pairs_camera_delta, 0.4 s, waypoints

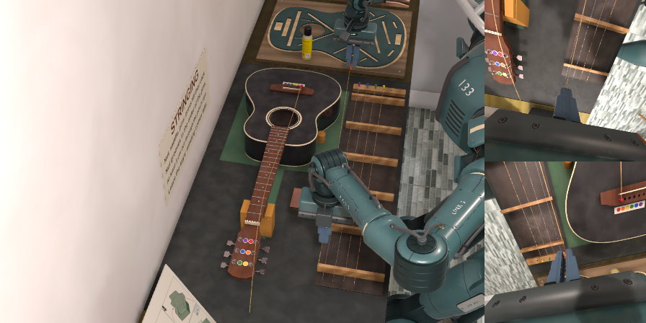R 308 -281 2088, 1 73 68, -97 -15 18, 5. L 177 162 1606, 2 73 68, 98 13 -18, 0. Base. Camera 2086, -2 -73 -69

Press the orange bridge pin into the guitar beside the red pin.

R: position x=-94 y=+15 z=-18 rotation rx=+0.1 ry=-0.1 rz=+0.2 grip=-5 | L: position x=-78 y=+10 z=-26 rotation rx=-2.8 ry=-1.3 rz=-0.8 | base forward=+0 left=+0 turn_left=+0.0
